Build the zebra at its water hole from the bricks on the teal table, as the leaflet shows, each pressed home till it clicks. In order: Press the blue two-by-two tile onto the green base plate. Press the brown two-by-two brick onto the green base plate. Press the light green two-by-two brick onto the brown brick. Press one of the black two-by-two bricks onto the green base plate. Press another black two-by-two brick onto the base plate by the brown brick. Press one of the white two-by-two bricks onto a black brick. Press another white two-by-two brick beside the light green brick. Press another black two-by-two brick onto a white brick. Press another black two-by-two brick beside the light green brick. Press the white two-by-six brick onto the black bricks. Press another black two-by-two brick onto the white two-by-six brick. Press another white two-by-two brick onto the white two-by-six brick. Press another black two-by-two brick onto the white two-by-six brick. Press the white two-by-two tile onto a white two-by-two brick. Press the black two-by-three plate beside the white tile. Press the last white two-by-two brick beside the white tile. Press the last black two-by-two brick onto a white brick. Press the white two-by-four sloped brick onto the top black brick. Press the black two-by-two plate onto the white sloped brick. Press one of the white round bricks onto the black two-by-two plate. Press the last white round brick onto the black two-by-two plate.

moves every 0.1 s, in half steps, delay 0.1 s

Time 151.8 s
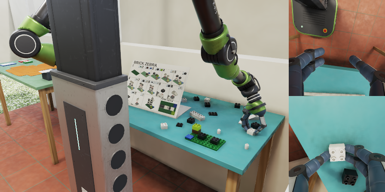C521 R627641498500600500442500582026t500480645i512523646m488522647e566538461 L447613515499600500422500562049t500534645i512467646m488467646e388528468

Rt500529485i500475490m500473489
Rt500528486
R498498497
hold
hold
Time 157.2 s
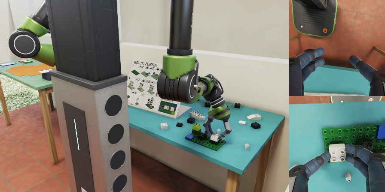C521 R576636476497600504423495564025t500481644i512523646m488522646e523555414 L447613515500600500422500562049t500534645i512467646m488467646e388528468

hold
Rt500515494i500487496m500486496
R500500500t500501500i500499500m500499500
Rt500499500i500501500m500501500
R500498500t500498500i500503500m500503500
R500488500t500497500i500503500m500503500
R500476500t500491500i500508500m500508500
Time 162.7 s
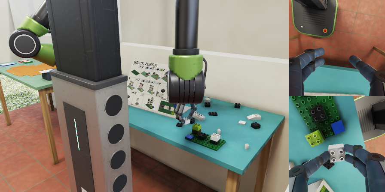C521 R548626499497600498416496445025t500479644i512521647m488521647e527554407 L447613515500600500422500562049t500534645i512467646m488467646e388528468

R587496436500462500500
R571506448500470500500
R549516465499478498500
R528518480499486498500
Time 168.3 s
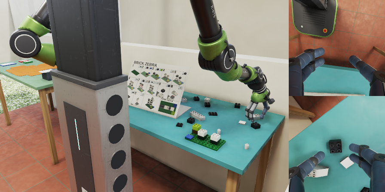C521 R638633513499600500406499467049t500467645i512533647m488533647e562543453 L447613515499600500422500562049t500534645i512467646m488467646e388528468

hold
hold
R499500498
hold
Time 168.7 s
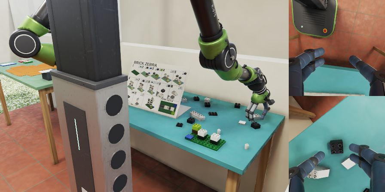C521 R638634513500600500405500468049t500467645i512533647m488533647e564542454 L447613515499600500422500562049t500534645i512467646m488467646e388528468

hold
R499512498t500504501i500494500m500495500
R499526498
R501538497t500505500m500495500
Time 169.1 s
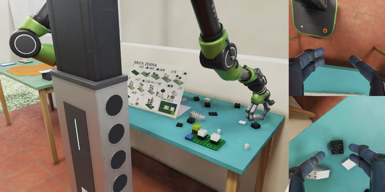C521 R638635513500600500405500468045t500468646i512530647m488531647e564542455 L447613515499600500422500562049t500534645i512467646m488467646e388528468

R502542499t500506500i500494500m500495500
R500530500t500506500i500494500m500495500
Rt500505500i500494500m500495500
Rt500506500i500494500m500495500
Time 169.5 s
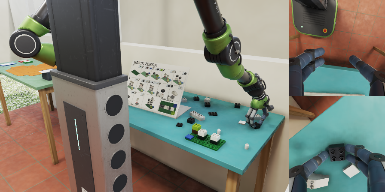C521 R639641513499600500405499468032t500475646i512523647m488525647e569538459 L447613515499600500422500562049t500534645i512467646m488467646e388528468

R499498498t500506500i500494500m500495500
Rt500500499i500499500m500495500
Rt500512495i500490496m500491497
Rt500524489i500481492m500483493
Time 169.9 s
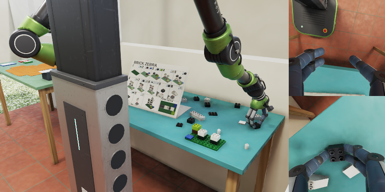C521 R638641513500600500405500468029t500476646i512522648m488522647e569538459 L447613515499600500422500562049t500534645i512467646m488467646e388528468

Rt500533483i500474488m500476489
Rt500532484m500476490
hold
Rt500530486i500474489
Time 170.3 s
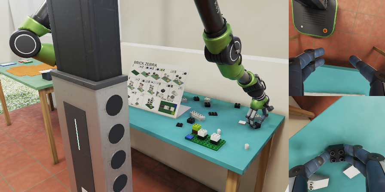C521 R639642513500600500405500468025t500479644i512521647m488521646e569537459 L447613515499600500422500562049t500534645i512467646m488467646e388528468

hold
R498496497
hold
hold
hold
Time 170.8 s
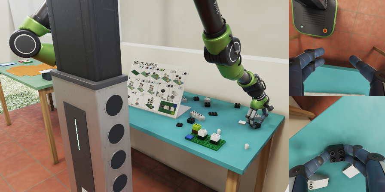C521 R638641513500600500405500468025t500479644i512521647m488521646e568538459 L447613515499600500422500562049t500534645i512467646m488467646e388528468

hold
R499488498
R497476499500502500500
R489454493500510500500
R473440484500520500500
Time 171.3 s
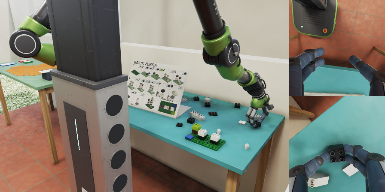C521 R638639513500600500405500468025t500479644i512521647m488521646e567539457 L447613515499600500422500562049t500534645i512467646m488467646e388528468

R445434468500530500500
R421440453499538503500
R406452443499544503500
R402462441499546503500
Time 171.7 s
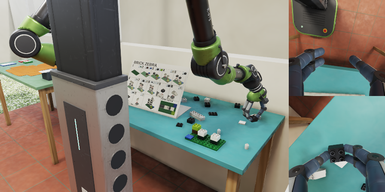C521 R629629508499600500401499486025t500479644i512521647m488521646e555548448 L447613515499600500422500562049t500534645i512467646m488467646e388528468

R403472443499548503500
R404478444499548503500
R406482443499548503500
R405484442499546503500
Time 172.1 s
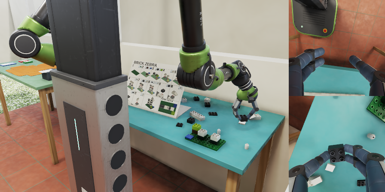C521 R613624498498600501401498513025t500479644i512521647m488521646e541553437 L447613515499600500422500562049t500534645i512467646m488467646e388528468

R405484442499546503500
R403486443499546503500
R401486439499548503500
R398490439500546504500
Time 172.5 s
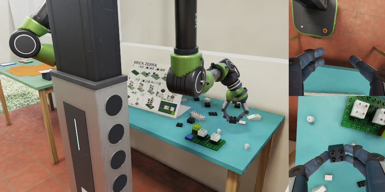C521 R596621488498600502408497540025t500479644i512521647m488521646e532555427 L447613515499600500422500562049t500534645i512467646m488467646e388528468

R401494439500544504500
R409502446500538504500
R431510458499530503500
R455518474499520503500
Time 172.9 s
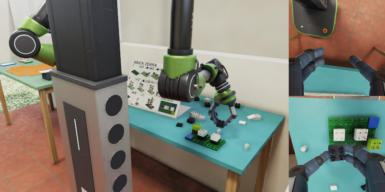C521 R580620479497600503421496561025t500479644i512521647m488521646e524555415 L447613515499600500422500562049t500534645i512467646m488467646e388528468

R477516486
hold
R499504498498502501500
hold
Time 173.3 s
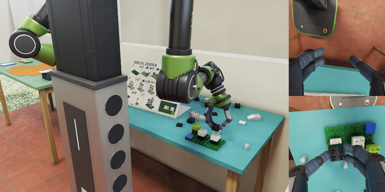C521 R576622476496600503425495566025t500479644i512521647m488521646e522554412 L447613515500600500422500562049t500534645i512467646m488467646e388528468

hold
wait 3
R500500500t500529487i500473488m500475489
R501502502
hold
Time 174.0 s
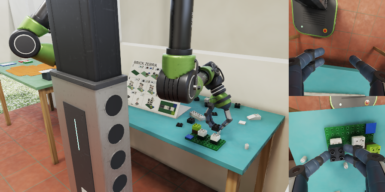C521 R576622476496600503425495566025t500479644i512521647m488521646e522554412 L447613515500600500422500562049t500534645i512467646m488467646e388528468

hold
hold
R499512498500502500500
R499526498500504500500
R499532498
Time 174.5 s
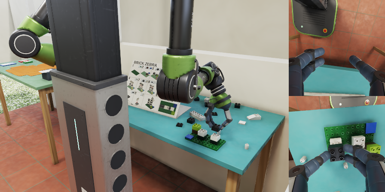C521 R576623476496600503426495567025t500479644i512520647m488521646e523555413 L447613515500600500422500562049t500534645i512467646m488467646e388528468

R500530500
R500522500
R500518500
R500514500
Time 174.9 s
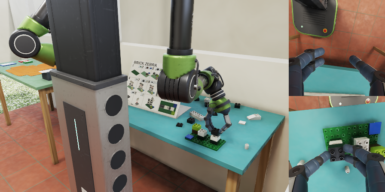C521 R576628476496600502427496568025t500479644i512520647m488521646e523555413 L447613515500600500422500562049t500534645i512467646m488467646e388528468

R500514500
R499514498
R499518498
R500518500
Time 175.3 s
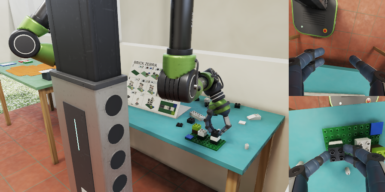C521 R576630476496600503427496568025t500479644i512520646m488521646e523555414 L447613515500600500422500562049t500534645i512467646m488467646e388528468

R500520500500500500500
Rt500531485i500475490m500477491
hold
R502510499
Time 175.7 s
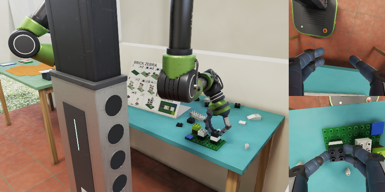C521 R576630476497600503427496568025t500479644i512520646m488521645e523555414 L447613515500600500422500562049t500534645i512467646m488467646e388528468

R500502500
R500502500
R500502500
hold
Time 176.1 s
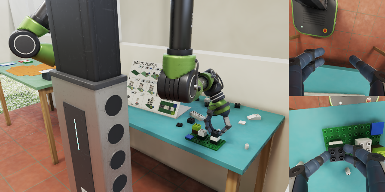C521 R576630476497600503427496568025t500479644i512521646m488521646e523555414 L447613515500600500422500562049t500534645i512467646m488467646e388528468

hold
R500502500t500516494i500486496m500487496
R500500500t500501500i500499500m500499500
Rt500499500i500501500m500501500
R500498500t500498500i500503500m500503500
R500490500t500497500i500503500m500503500
R499478498t500492500i500510500m500508500
R499462498t500490501m500508501
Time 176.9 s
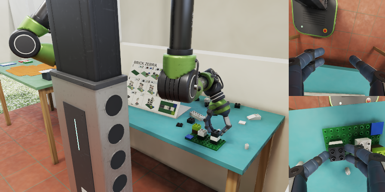C521 R576630476496600503427496568031t500476644i512524647m488524646e523555414 L447613515499600500422500562049t500534645i512467646m488467646e388528468

R499454503500498500500
R493452523500482500500t500496501m500504500
R486460549499462498500
R477476576499442498500
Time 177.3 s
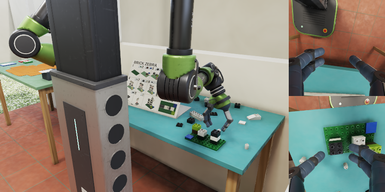C521 R576624477497600503426496567048t500467645i512532647m488532647e523555413 L447613515500600500422500562049t500534645i512467646m488467646e388528468

R473492592499430498500
R471504601499424498500
R470508599499422498500
R471510596502422499500
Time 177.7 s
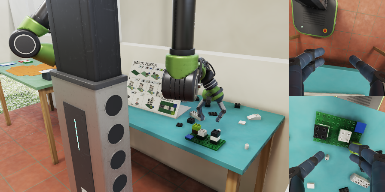C521 R571620492497600500406497534050t500466646i512533647m488533646e526555417 L447613515499600500422500562049t500534645i512467646m488467646e388528468

R471512594502424499500
R471514594502424499500
R471516594502422499500
R471520594503422498500
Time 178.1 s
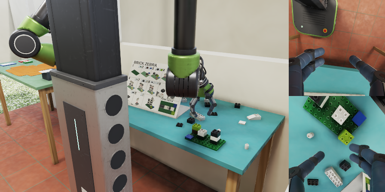C521 R566622508498600499401498489050t500466646i512533647m488533646e529555424 L447613515499600500422500562049t500534645i512467646m488467646e388528468

R471524594504424500500
R472534588504428500500
R477542576503436501500
R485546552503450501500
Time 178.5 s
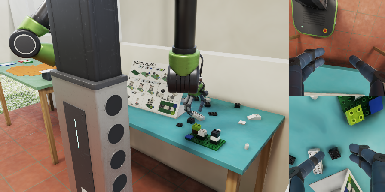C521 R561626524500600499416499446050t500466646i512533647m488533646e530555432 L447613515500600500422500562049t500534645i512467646m488467646e388528468

R492540529503464501500
R497526511
hold
hold
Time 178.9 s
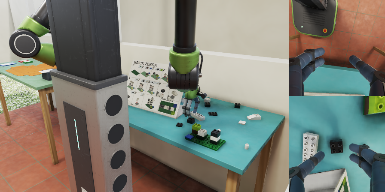C521 R559633531500600499432499427050t500466646i512533647m488533646e531554437 L447613515500600500422500562049t500534645i512467646m488467646e388528468

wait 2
R501500497
hold
R500500496
hold
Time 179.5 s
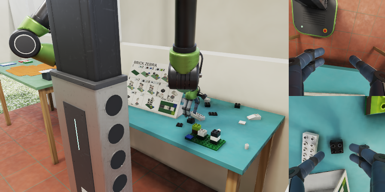C521 R559633531500600500432500427050t500466646i512533647m488533646e531554437 L447613515500600500422500562049t500534645i512467646m488467646e388528468

hold
R501500497
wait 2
R500514500t500505500i500495500m500495500
R500526500
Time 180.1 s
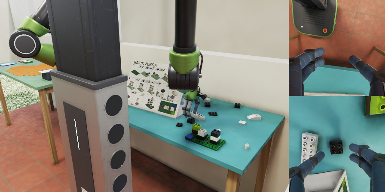C521 R559634531500600500432500427050t500466646i512533647m488533646e531554437 L447613515500600500422500562049t500534645i512467646m488467646e388528468

R500540500t500505500i500494500m500495500
R500542500t500505500i500494500m500495500
R502530499t500505500i500494500m500495500
Rt500505500i500494500m500495500
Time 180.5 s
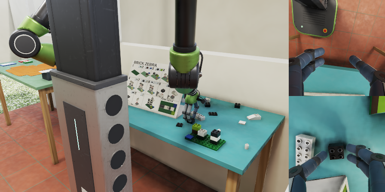C521 R559640531500600500432499427037t500473646i512526647m488527647e532554439 L447613515500600500422500562049t500534645i512467646m488467646e388528468

R501504497t500505500i500494500m500495500
Rt500505500i500494500m500495500
Rt500501500i500499500m500495500
R499500498t500507498i500494498m500496499
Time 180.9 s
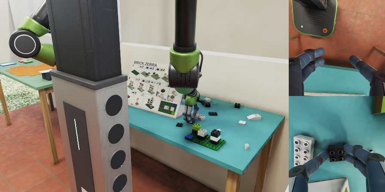C521 R559641531500600500432500427028t500476646i512521647m488522647e532553440 L447613515500600500422500562049t500534645i512467646m488467646e388528468

Rt500519492i500485494m500487495
Rt500530485i500477490m500479491
Rt500532483i500474489m500476490
Rt500531485
Rt500529486
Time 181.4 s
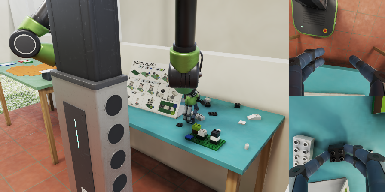C521 R559641531500600500432500427025t500479644i512521647m488522646e532553440 L447613515499600500422500562049t500534645i512467646m488467646e388528468

hold
R500498500
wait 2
R500488500
R501476497
R501454490
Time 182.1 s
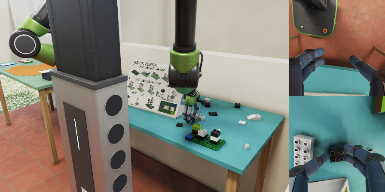C521 R559641531500600500432500427025t500479644i512521647m488522646e532553440 L447613515500600500422500562049t500534645i512467646m488467646e388528468

R503436475500498500500
R507428446498498501500
R510430414
R512442391497498502500
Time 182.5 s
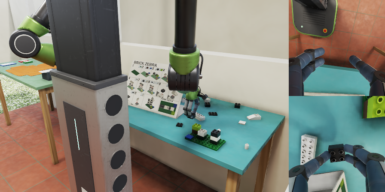C521 R559633529500600500432500426025t500479644i512521647m488522646e531555433 L447613515499600500422500562049t500534645i512467646m488467646e388528468

R512452377497498502500
R514462371497498502500
R514470371497498502500
R514480378497500502500
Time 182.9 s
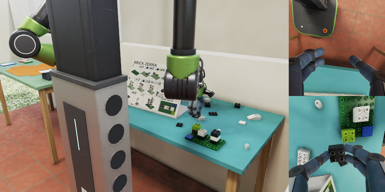C521 R562623508498600498433498426025t500479644i512521647m488521646e526555415 L447613515500600500422500562049t500534645i512467646m488467646e388528468

R512492391497500502500
R508506422
R505516452
R502516477
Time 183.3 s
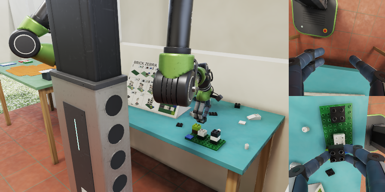C521 R564620490497600497434496425025t500479644i512521647m488521646e518552401 L447613515500600500422500562049t500534645i512467646m488467646e388528468

hold
Ri500473488m500475489
hold
hold
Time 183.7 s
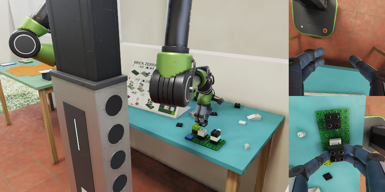C521 R564622487497600497434496425025t500479644i512521647m488521646e517552399 L447613515500600500422500562049t500534645i512467646m488467646e388528468

R501516502500502500500
R501530502500504500500
R501536502
R501532502
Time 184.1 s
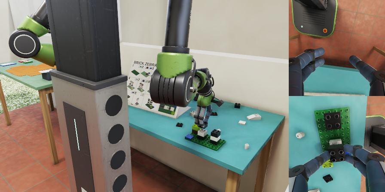C521 R564625487497600497433495426025t500479644i512521647m488521646e517552400 L447613515500600500422500562049t500534645i512467646m488467646e388528468

R501524502
R501518502
R500514500
R500512500
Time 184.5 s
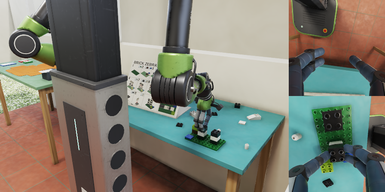C521 R564629487497600496432495427025t500479644i512521647m488521646e518552401 L447613515500600500422500562049t500534645i512467646m488467646e388528468

R500514500
R500518500
R500520500t500528487
R500520500
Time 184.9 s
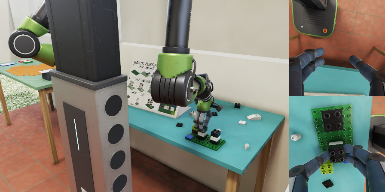C521 R564630487497600497432496427025t500479644i512521646m488522646e518552401 L447613515500600500422500562049t500534645i512467646m488467646e388528468

hold
Rt500529486i500474490m500476491
R499510498
R499502498
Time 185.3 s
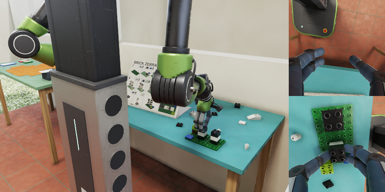C521 R564631487498600497432496427025t500480644i512522646m488522646e518552401 L447613515500600500422500562049t500534645i512467646m488467646e388528468

R499500498
hold
hold
hold
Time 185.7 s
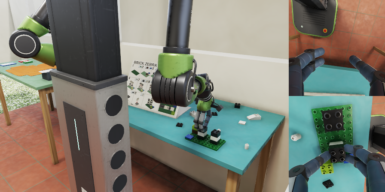C521 R564631487497600496432495427025t500480644i512522646m488522646e518552401 L447613515500600500422500562049t500534645i512467646m488467646e388528468

R499500498t500522491i500479493m500481494
Rt500508497i500493498m500493498
Rt500499500i500501500m500501500
R502498499t500498500i500502500m500502500
R502488499t500498500i500503500m500503500
R502476499t500497500i500504500m500504500
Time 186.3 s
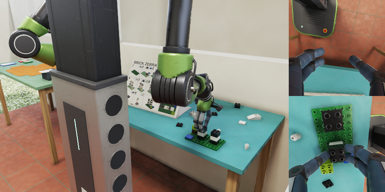C521 R564630487497600496432495427029t500477644i512523647m488524646e518552401 L447613515500600500422500562049t500534645i512467646m488467646e388528468

R500462500t500490501i500509500m500509500
R500452504m500507500
R503454527500504500500
R506460555500508500500
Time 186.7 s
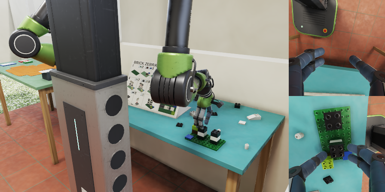C521 R564626487497600497432495427041t500471645i512529647m488530646e518552400 L447613515500600500422500562049t500534645i512467646m488467646e388528468

R510476588502514499500t500498500
R513492612502518499500
R515506625502520499500
R515510630502520499500
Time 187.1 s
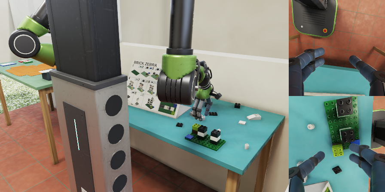C521 R565620499497600497427496431049t500466645i512533647m488533646e523554409 L447613515500600500422500562049t500534645i512467646m488467646e388528468

R515514630501520497500
R514516628502520496500
R514520628502520496500
R514526624503520498500
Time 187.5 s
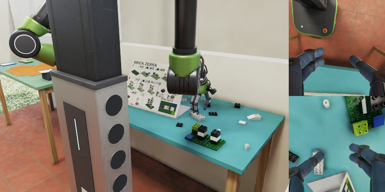C521 R568623522498600498420497440050t500466645i512533647m488533646e531555431 L447613515499600500422500562049t500534645i512467646m488467646e388528468

R512534610503518498500
R511542590503516498500
R507542560
R503538531502506499500
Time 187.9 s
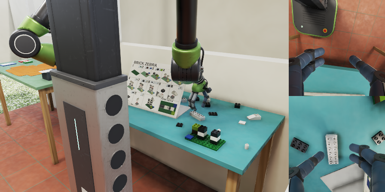C521 R570627540499600499414499449050t500466645i512533647m488533646e536550452 L447613515499600500422500562049t500534645i512467646m488467646e388528468

R501524509
hold
R501502497
hold
